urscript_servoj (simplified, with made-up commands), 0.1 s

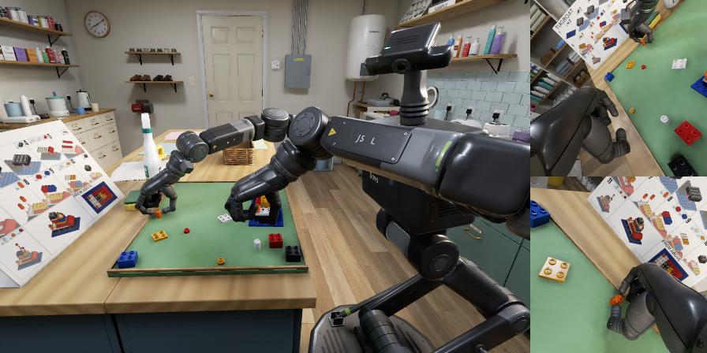R joints 107 9 -108 48 -94 48 -145, 743 -53 19, 4 1 -100, 98 19 4, 11, tips 18 28 107, 17 66 108, 6 43 74, -10 40 66, -22 39 59. L joints 132 57 -107 122 79 -65 55, 486 188 115, 4 -1 -100, -97 24 -4, 12, tips 17 -28 107, 17 -66 108, 6 -44 74, -10 -40 66, -21 -39 60. Torso joints 188. Base. Camera 513 646 392, -11 -93 -35, -99 11 1
right: servoj([1.8689, 0.1529, -1.8869, 0.8306, -1.6421, 0.8461, -2.5375])
right: rq_move(226)
right: set_thumb([0.018, 0.028, 0.107])
right: set_index([0.017, 0.066, 0.108])
right: set_middle([0.006, 0.043, 0.074])
right: set_ring([-0.010, 0.040, 0.066])
right: set_little([-0.022, 0.039, 0.059])
left: servoj([2.3002, 0.9982, -1.8736, 2.1308, 1.3760, -1.1310, 0.9656])
left: rq_move(224)
left: set_thumb([0.017, -0.028, 0.107])
left: set_index([0.017, -0.066, 0.108])
left: set_middle([0.006, -0.044, 0.074])
left: set_ring([-0.010, -0.040, 0.066])
left: set_little([-0.021, -0.039, 0.060])
set_torso([0.188])
set_base([0.000, 0.000, 0.0000])

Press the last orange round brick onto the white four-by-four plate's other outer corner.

right: servoj([1.8686, 0.1509, -1.8868, 0.8278, -1.6418, 0.8465, -2.5386])
right: rq_move(225)
right: set_thumb([0.017, 0.028, 0.107])
right: set_ring([-0.010, 0.040, 0.065])
right: set_little([-0.021, 0.039, 0.059])
left: set_middle([0.006, -0.043, 0.074])
left: set_ring([-0.010, -0.040, 0.065])
left: set_little([-0.022, -0.039, 0.059])
set_base([0.000, 0.000, 0.0001])
